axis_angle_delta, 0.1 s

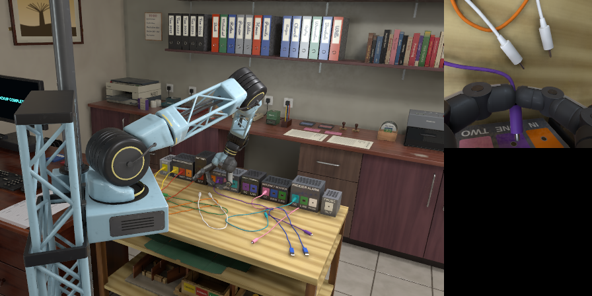R 540 566 841, -35 12 -93, -69 63 35, 0, tips 0 -14 158, 30 95 177, 0 6 160, -30 95 176. Base. Camera -9 -986 1565, 33 89 -31, 94 -34 4

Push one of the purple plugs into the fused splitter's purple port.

position: 0.2 0.3 -0.5; rotation: -0.08 0.88 0.47 5.4; thumb: 0.0 0.4 -0.2; index: 0.0 0.0 0.0; middle: 0.0 -0.7 -0.4; ring: 0.0 0.1 0.0
